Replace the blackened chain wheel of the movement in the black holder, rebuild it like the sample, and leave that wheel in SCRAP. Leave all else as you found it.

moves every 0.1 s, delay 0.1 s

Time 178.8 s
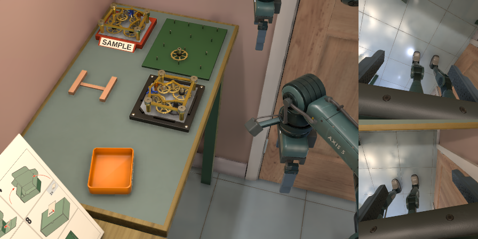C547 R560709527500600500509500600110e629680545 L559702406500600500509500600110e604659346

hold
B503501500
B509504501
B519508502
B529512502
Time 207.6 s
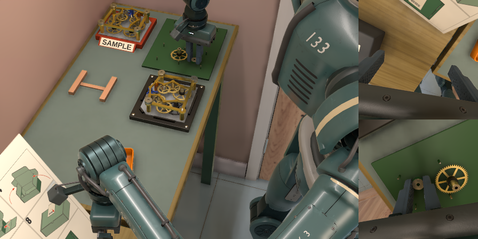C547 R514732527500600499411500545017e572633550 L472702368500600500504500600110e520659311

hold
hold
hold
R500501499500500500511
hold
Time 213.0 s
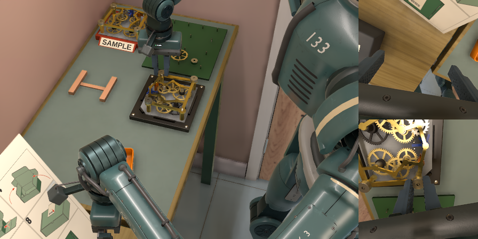C547 R490721501500600500401500489017e546637543 L472702368500600500504500600110e520659311

R501501500498440500500e499497500
R501501500498440500500
R501501500498440500500
R501501500498440500500
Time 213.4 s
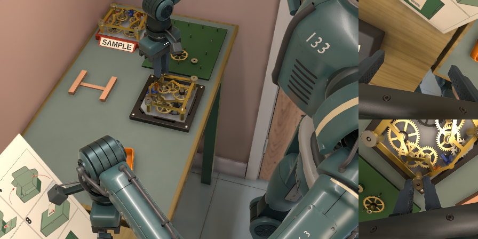C547 R490721501500600500447500415017e545636543 L472703368500600500504500600110e520659311

R501501500498439500500e499496500
R501501500498443500500
R501501500499465500500
R501501500499487500500
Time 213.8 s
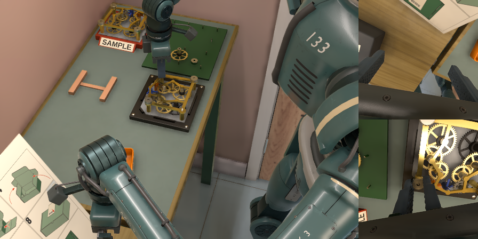C547 R490721501500600501526501404017e545635543 L472702368500600500504500600110e520659311

hold
hold
R501501500499501500511
hold
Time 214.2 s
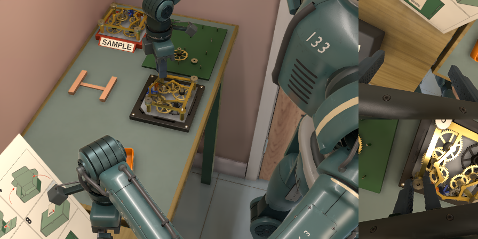C547 R490721501500600501531501405017e545635543 L472702368500600500504500600110e520659311

hold
R499499500500500500500
R499499500500504500500
R499499500500524500500
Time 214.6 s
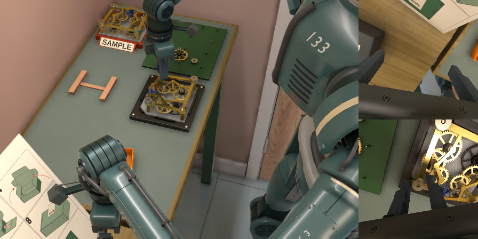C547 R490721501500600500531500405028e545635543 L472702368500600500504500600110e520659311

R500500500501545500500
R500500500502556499500
R501500500502558499500e500501500
R500500500501558500500
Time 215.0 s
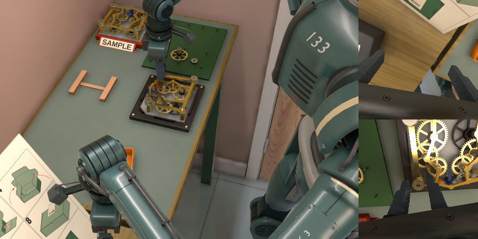C547 R490721501501600500466500406028e545636543 L472702368500600500504500600110e520659311

R500500500501557500500
R500500500502557500500e500500500
R500500500502558499500
R499500499501558500500
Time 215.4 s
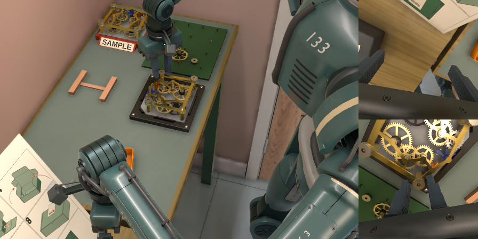C547 R490721501500600500411500454028e546636543 L472702368500600500504500600110e520659311

R500501500501558500500
R500500500501557499500
R500500500501557499500e500500500
R500500500502558500500
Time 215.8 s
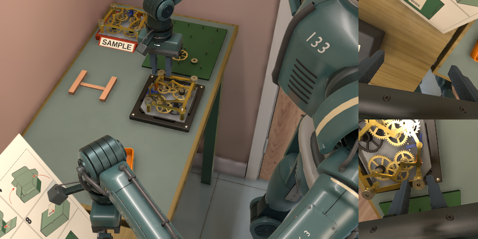C547 R490721501500600499412501547028e546637543 L472702368500600500504500600110e520659311

R500500500502558500500
R500500500501558499500
R500500500501558499500e500501500
R500500500501558500500
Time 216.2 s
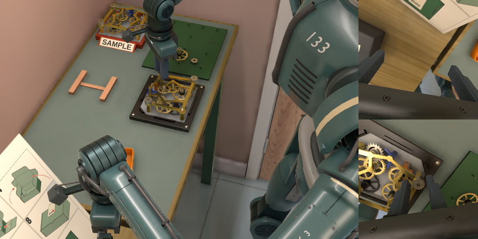C547 R490721501500600500478500597028e547638543 L472702368500600500504500600110e520659311

R500499500501557500500
R500500501501558499500
R500500501502558499500e498500499
R500500500502558500500
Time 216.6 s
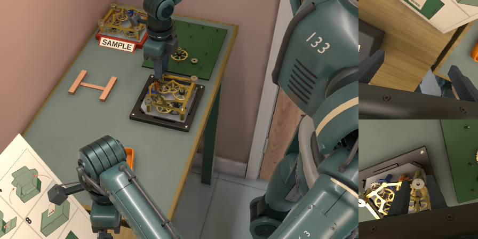C547 R490721501500600500559500581028e547639543 L472702368500600500504500600110e520659311

R500500499501554500471
R501500500501534500500
hold
R500500500500502500500
